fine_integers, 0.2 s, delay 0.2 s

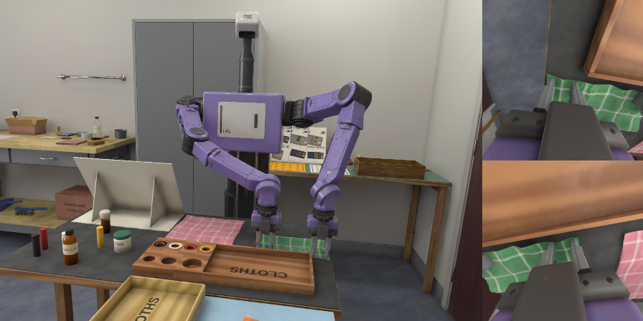R 441 154 15, 0 0 -100, 3 -100 0, 31. L 435 336 15, 0 -1 -100, 3 -100 1, 32. Base. Camera 1502 260 533, -96 -18 -20, -19 98 3
44061,15416,1479,31402,399,34,3129,43475,33604,1479,31360,498,47,3166,0,0,0

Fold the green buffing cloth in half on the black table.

44124,14403,1365,31391,379,21,3167,43383,34695,1365,31371,484,28,3196,1,0,1
